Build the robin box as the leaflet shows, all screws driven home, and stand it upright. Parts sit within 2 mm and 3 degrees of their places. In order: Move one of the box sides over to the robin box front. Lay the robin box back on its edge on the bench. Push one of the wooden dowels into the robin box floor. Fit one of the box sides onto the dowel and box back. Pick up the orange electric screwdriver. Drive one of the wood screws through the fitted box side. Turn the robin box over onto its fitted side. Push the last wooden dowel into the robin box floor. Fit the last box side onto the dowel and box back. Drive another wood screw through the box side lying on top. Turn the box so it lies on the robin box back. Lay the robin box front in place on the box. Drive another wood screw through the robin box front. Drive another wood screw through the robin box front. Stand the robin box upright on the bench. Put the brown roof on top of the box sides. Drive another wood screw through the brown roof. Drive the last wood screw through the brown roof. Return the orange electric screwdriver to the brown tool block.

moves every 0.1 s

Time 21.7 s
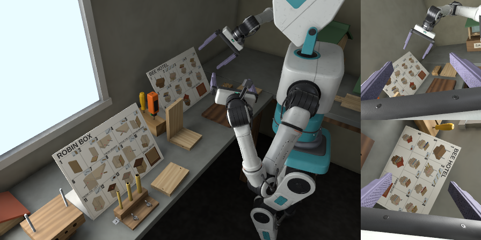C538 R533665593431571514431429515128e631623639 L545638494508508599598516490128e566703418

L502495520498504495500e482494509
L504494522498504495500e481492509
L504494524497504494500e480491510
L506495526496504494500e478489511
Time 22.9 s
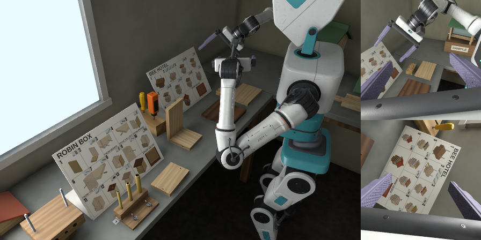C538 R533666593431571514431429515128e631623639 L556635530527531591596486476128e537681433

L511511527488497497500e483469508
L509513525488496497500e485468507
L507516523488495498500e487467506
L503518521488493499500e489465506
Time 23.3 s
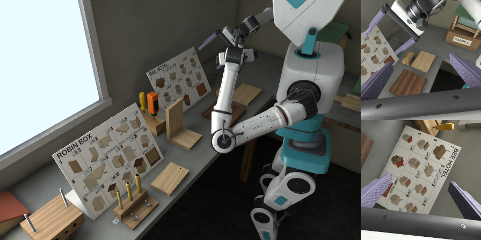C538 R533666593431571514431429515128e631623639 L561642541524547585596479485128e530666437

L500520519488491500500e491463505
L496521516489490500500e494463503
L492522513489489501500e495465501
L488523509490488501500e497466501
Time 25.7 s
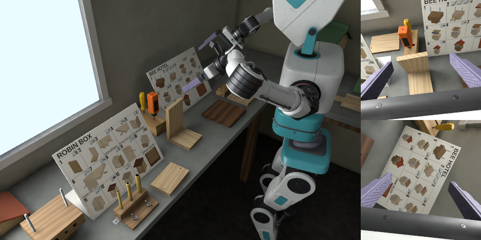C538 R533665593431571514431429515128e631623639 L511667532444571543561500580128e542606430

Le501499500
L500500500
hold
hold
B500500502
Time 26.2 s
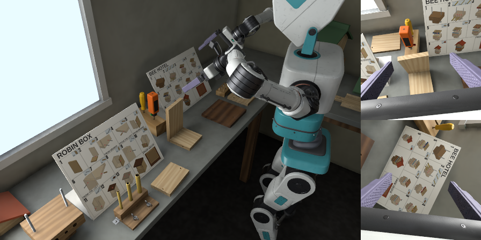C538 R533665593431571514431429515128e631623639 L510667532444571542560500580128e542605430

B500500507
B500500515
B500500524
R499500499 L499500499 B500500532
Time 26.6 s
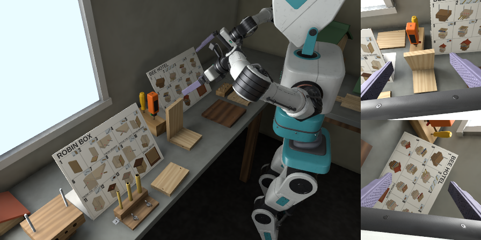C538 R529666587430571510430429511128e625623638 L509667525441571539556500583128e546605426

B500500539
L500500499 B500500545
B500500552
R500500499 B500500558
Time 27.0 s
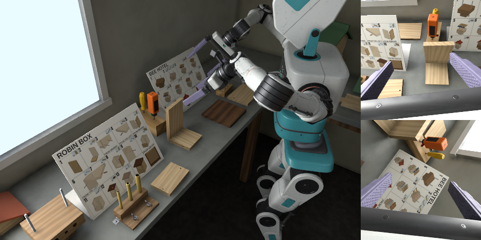C538 R518666570429571500429429500128e607623635 L508667505436571530543500590128e558606413

L500500499 B500500563
B500500568
L500500500500499500500 B500500572
L500500500 B500500575
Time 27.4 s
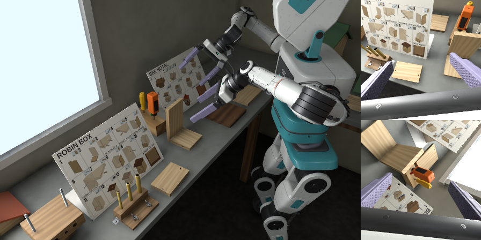C538 R507666542431571485431429485128e581623625 L511667477431571515521500598128e580606399

B500500577
B500500579
R500499499 B500500581
B500500581
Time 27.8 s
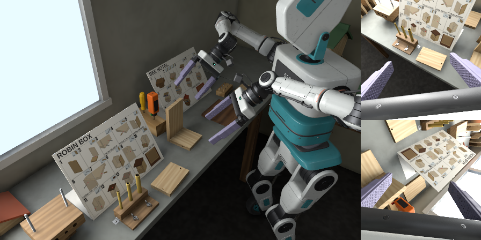C538 R502665508437571468437429468128e553623608 L523667446430571498497500600128e608606388

R500500500 B500500579
B500500578
B500500576
B500500573
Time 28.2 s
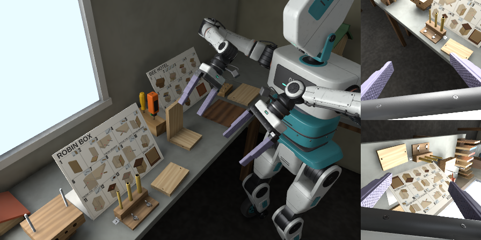C538 R506666476447571454446429454128e531623584 L541667420432571481473500596128e638606384

B500500569
B500500564
B500500559
B500500553
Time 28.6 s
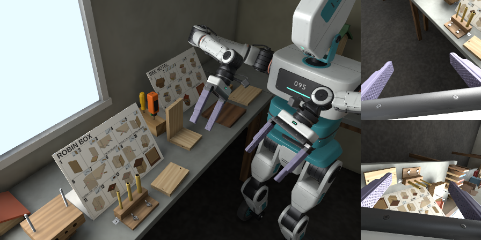C538 R515666451456571444456429444128e518623561 L560667403437571468455500589128e663606386

R500500501 B500500547
B500500540
B500500533
L499500501 B500500525
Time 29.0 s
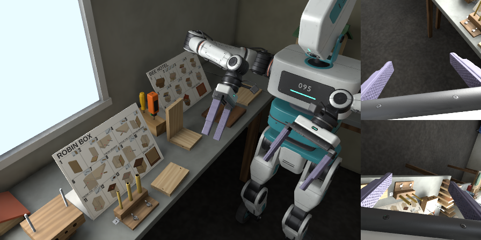C538 R522666437463571440463429440128e512623545 L572667395441571461444500583128e678606390

R499500501 B500500517
L499500501500501500500 B500500509
L499500500 B502500503
B507500500
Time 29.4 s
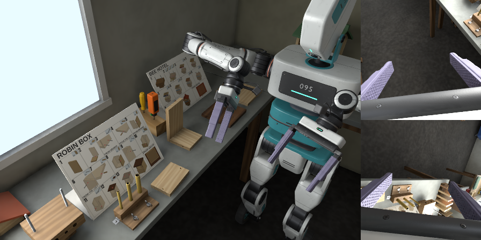C538 R524665434465571439465429439128e511623541 L575667393442571460443500582128e682606392

B515500500
B525500500
B533500500
B540500501
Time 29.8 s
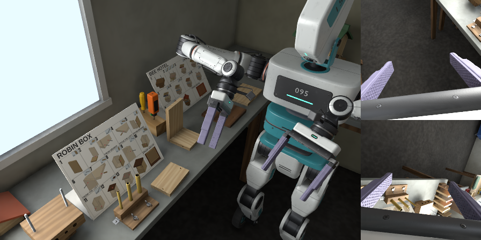C538 R515666425465571439465429439128e504623533 L566667384442571460443500582128e675606384

B547500501
B553500501
B558500500
B562500500
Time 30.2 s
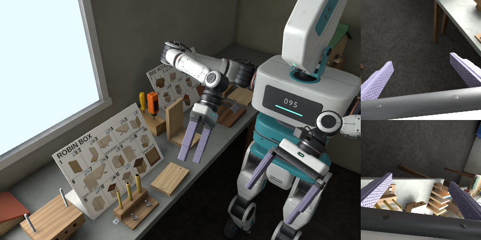C538 R499666407465571439465429439128e488623516 L550667366442571460443500582128e660606367

B565500501
B567500501
B568500501
B567500501
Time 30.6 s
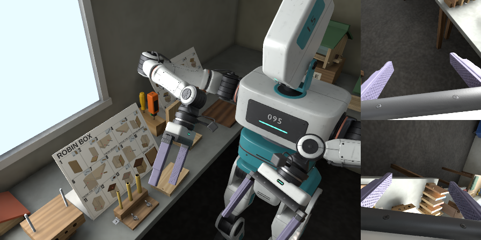C538 R479666384465571439465429439128e468623493 L530667343442571460443500582128e640606345

B566500501
B564500500
B560500500
B556500501
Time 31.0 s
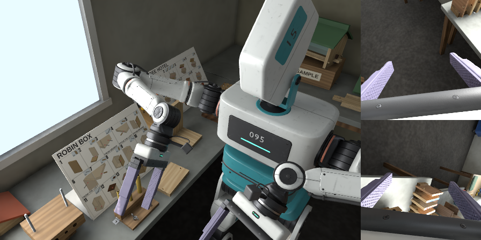C538 R460666362465571439465429438128e449623472 L512667322442571460443500582128e621606323

B550500501
B544500501
B537500500
B529500500
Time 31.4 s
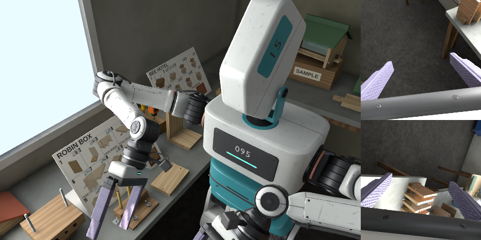C538 R448666348465571439465429438128e436623456 L499667307442571460442500582128e608606308

B521500500
B513500500
hold
B500500496
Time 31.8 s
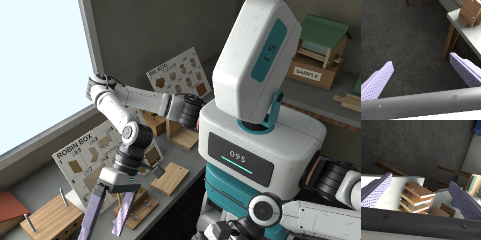C538 R445666345465571439465429438128e431623451 L496667304442571460443500582128e604606303

B499500490
B500500483
R499500500 B500500475
R499500501 L499500500 B500500468
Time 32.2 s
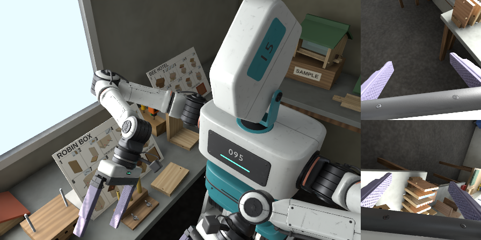C538 R441666352461571441461429441128e433623458 L489667308440571463448500585128e598606302

B501500463
B501500457
R499500500500501500500 B500500451
L500500501 B500500445
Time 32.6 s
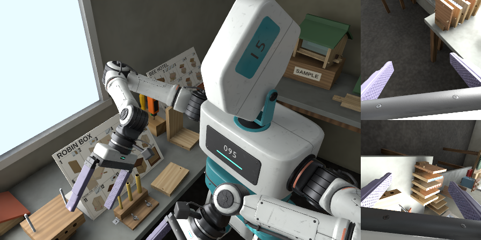C538 R432665370453571447453429447128e440623475 L474667319435571472460500592128e582606297

B500500440
B500500436
L499500500 B500500432
B500500428
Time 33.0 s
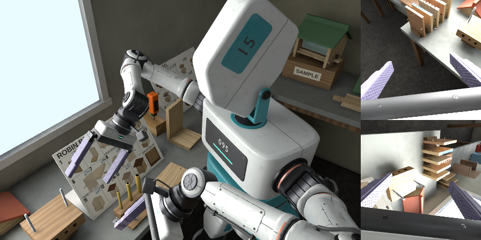C538 R425665397443571458443429458128e453623497 L456667339431571486480500598128e557606295

B500500425
B500500423
B500500421
B500500419
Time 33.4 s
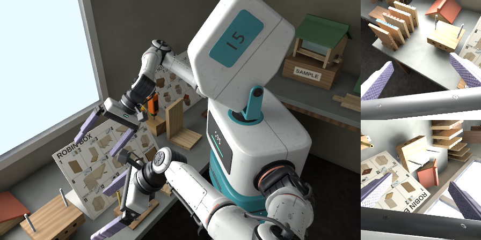C538 R424665430435571473435429473128e475623520 L439667367430571503504500600128e528605300

R500500501 B500500418
B500500418
B500500419
B500500420
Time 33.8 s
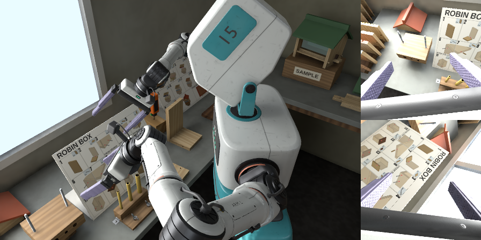C538 R431665464430571490430429491128e504623538 L430667399433571521529500596128e499605311

B500500421
B500500423
B500500426
B500500429
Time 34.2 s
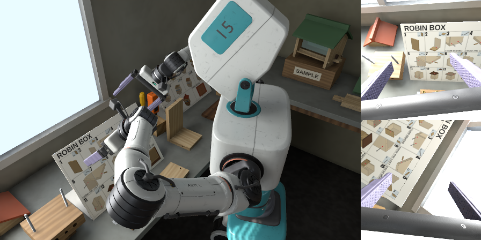C538 R445665493430571507430429507128e534623548 L429667430439571536551500586128e475605329

R500500499 B500500433
B500500437
B500500442
B500500447
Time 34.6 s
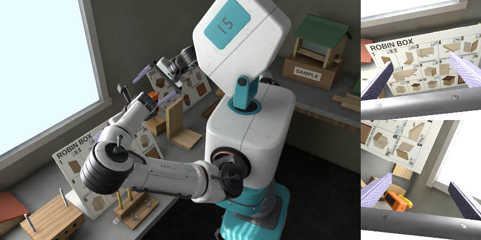C538 R462665513432571520432429521128e560623551 L433667454447571547567500575128e458605347

B500500453
L500500499 B500500458
B500500464
R499500499 B500500471
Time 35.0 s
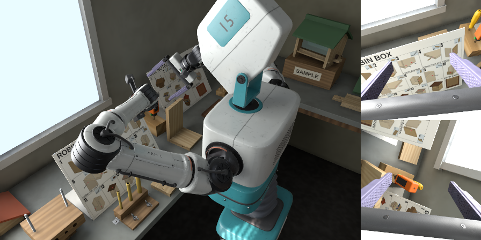C538 R474665525435571529436429529128e577623549 L439667469454571553575500566128e450606361

B500500478
B500500484
L499500499 B500500491
hold
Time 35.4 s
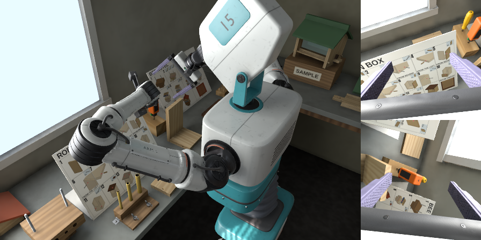C538 R478665528437571531437429532128e584623548 L441667474456571555578500563128e447606367

hold
hold
hold
hold
B507500499
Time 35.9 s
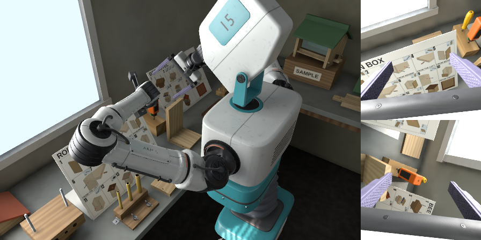C538 R478665528437571531437429531128e584623548 L441667474456571555578500563128e447606367

B521500498
B536500497
B545500497
B546500497
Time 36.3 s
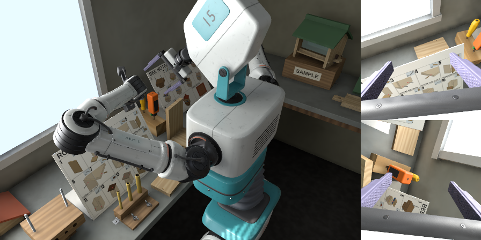C538 R466666539437571532437429532128e574623556 L428667485456571555578500562128e436606376

B537500497
B521500498
hold
hold
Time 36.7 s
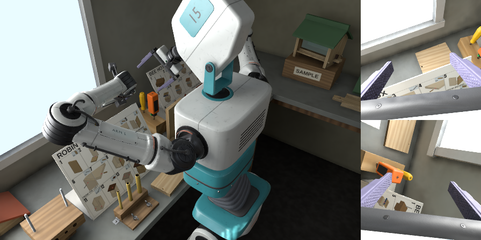C538 R460666544437571532437429532128e566623563 L422667491457571555579500562128e427606384

hold
hold
hold
hold
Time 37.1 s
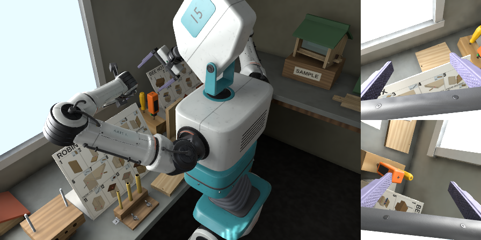C538 R461665544437571532437429532128e566623563 L423667491457571556579500562128e427606383

hold
R492502503499502496485 L491502503498499497482
R483504506498504492460 L481504507495497493460
R474507508497506489460 L473507510493496489460
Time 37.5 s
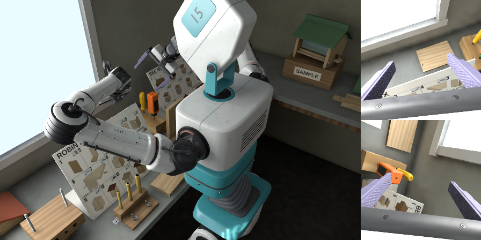C538 R456667546444576533433435537128e560621562 L417668493460577550577498564107e427606385

R470508510496508487460 L468507511491495487460
R468508510496509486460 L466506512491494487460
R468509510496509486460 L466507512491494487460
R469512511496508487460 L466511512491494487474
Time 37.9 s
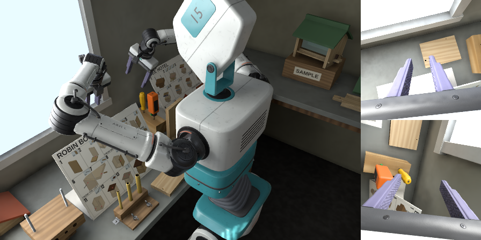C538 R442671550467589533426454550088e537618554 L402671498474590535570492571030e424609398

R471517510496507487460 L468516512492495487473
R476528509496506489460 L473526510493496489500
R482538507497505491460 L479536507494496491490
R489542505498503494472 L486541505495497494500
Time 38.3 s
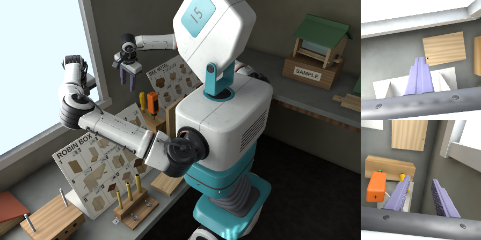C538 R432685553486595528424471559042e518624544 L392685502489597523564489576000e423618414

R494543504498501496500 L493543503496499496500
R498544503498500497500 L497544501498500497500e497519511
R499544502498500498500 L497545501498499498500
R498544501498500498500 L498544501498499498500
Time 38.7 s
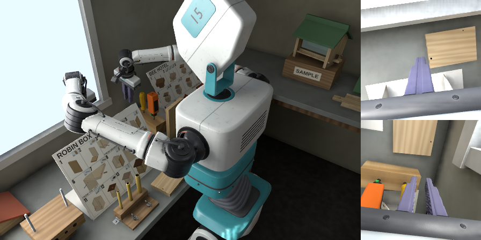C538 R431704555491596525424477560020e513635542 L391705503494598518563490577000e422628421

R499543501498500497500 L499543501498500497500
R499535501498500498500 L499536500
R499525500499500499500 L499526501499500499500
R500513500 L500513500
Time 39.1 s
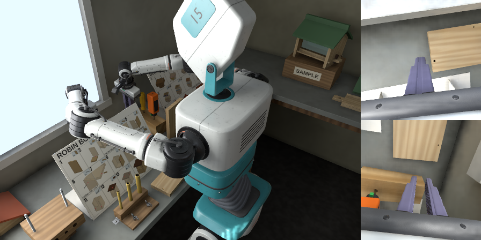C538 R431718555494597523423481561020e510643540 L390719503497599516562490577000e422637425

L500504500
L500500500500500500500
L500500500
R500500500
R500502500 L500501500
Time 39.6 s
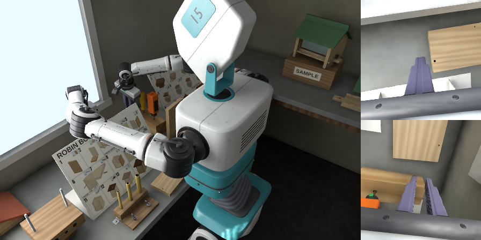C538 R431719555493597523423481561020e510644540 L390720503497599516562490577000e422638425

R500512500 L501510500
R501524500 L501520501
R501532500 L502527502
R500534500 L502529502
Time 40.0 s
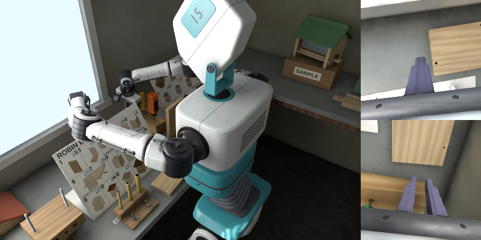C538 R431730555494597523423481561020e509649539 L391729504497599516562490577000e422642426

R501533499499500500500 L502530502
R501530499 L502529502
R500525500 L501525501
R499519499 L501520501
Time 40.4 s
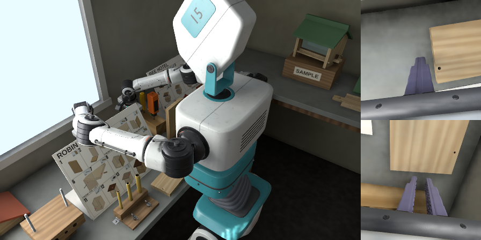C538 R431742555494597522423481561020e508656537 L392741504497599516562490577000e423649429

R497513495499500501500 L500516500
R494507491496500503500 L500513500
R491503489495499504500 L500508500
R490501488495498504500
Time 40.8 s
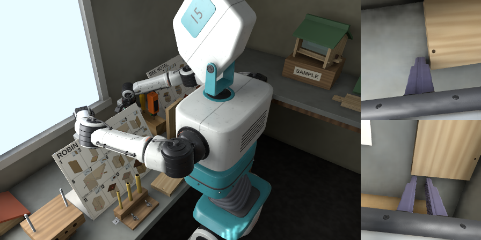C538 R428745551489598517423481561020e508659536 L392746505497599516562490577000e424653430

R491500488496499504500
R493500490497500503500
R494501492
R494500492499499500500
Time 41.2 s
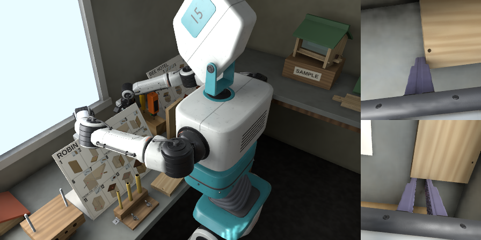C538 R426745548487598514424481562020e507659536 L391746504496599515562490578000e424653430

R495500493
hold
hold
R504500490498500499500 L508500500499501497500
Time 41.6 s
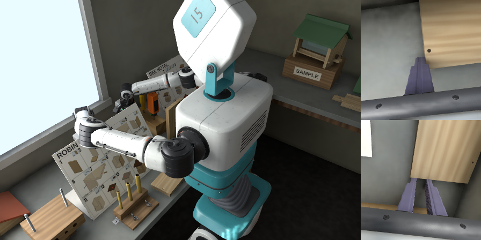C538 R425745547487598514423482562020e506660534 L391746503497599514563491578000e424653430

R510501485496501497500 L513500497498502495500
R513501483495501496500 L516500496497503494500
R513501482495501495500 L516500495497503493500
R513502482495501495500 L516500496497502493500
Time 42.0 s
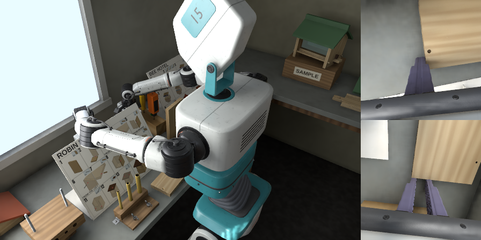C538 R431746542494599509425490565020e508659536 L396746499505600508565491576000e424653430

R512502483495501496500 L514499496497502494500
R509501490 L509499498499501496500
R505501496 L503499499
R504500500498500499500 L499499498
